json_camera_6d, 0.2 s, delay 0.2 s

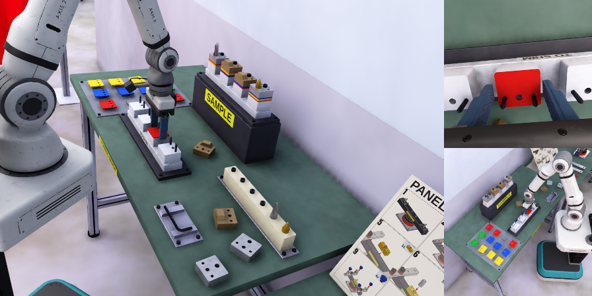R -189 -56 1202, -13 84 53, -46 -52 71, 62. Base. Camera 691, 13 -84 -53
{"arm": {"position": [-0.189, -0.056, 1.202], "rotation": [-0.876, 0.155, -0.456, -0.464, -0.524, 0.714], "gripper": 0.062}, "base": [0.000, 0.000, 0.000]}

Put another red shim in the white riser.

{"arm": {"position": [-0.188, -0.063, 1.198], "rotation": [-0.877, 0.156, -0.455, -0.464, -0.524, 0.714], "gripper": 0.062}, "base": [0.000, 0.000, 0.000]}
